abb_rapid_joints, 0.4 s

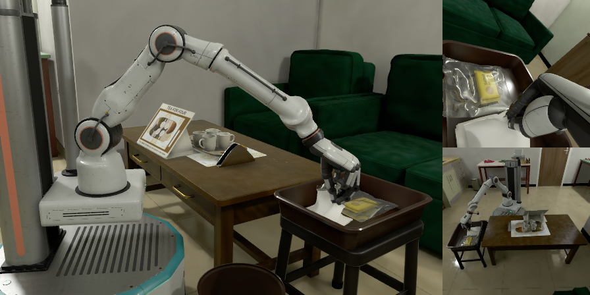R joints 14 34 89 -16 22 10, 776 -170 23, 2 -1 -100, 94 -34 2, 0, tips 20 59 177, 35 73 179, 9 72 178, -15 61 80, -31 59 72. Torso joints 65. Base. Camera 272 -1232 490, 13 95 -27, 99 -13 1
MoveAbsJ [14.0,33.7,89.3,-16.5,22.0,9.5], vmax, fine, tool0;
g_MoveTo 0.0;
Set_thumb [20.1,59.2,177.3];
Set_index [34.7,73.2,179.0];
Set_middle [8.8,71.6,177.9];
Set_ring [-14.7,61.3,79.5];
Set_little [-31.3,59.5,72.0];
Set_torso [65.1];
Set_base [0.0,0.0,0.0];

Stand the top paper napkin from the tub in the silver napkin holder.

MoveAbsJ [14.0,34.7,89.5,-16.7,20.6,10.4], vmax, fine, tool0;
Set_thumb [22.5,74.2,172.5];
Set_index [31.8,64.8,175.8];
Set_middle [8.3,66.0,175.2];
Set_ring [-15.0,61.7,79.3];
Set_little [-30.2,58.8,72.7];
